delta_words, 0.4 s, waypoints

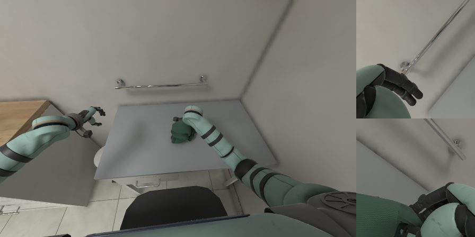R 81 535 431, 3 100 8, 28 -9 96, 2, tips 17 34 103, 22 49 105, 4 48 105. L -365 438 360, 3 94 34, -7 35 -94, 35, tips 13 -16 104, 18 -63 106, 3 -63 105. Base. Head -6 49. Camera 881, 0 77 64, 100 0 0

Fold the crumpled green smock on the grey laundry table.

R left 1 up 31 tipaway 0 close 2t500522489i494483492m500490495 L right 0 close 1t500500500 B500500500 E501500
